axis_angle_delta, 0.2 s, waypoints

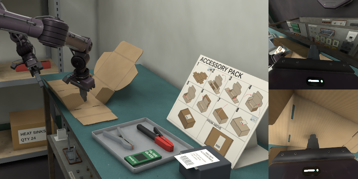R 489 -5 17, 7 23 -97, -61 78 14, 0. L 309 212 25, 32 -58 -75, 8 80 -59, 0. Base. Camera 268 -1602 660, 26 90 -35, 96 -27 1

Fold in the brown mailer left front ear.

right position: 0.0 -0.2 -0.7; rotation: -0.58 0.41 -0.71 0.2
left position: 2.5 0.7 0.4; rotation: -0.09 0.11 -0.99 0.3; gripper: 0.1
base: 0.0 0.0 0.0
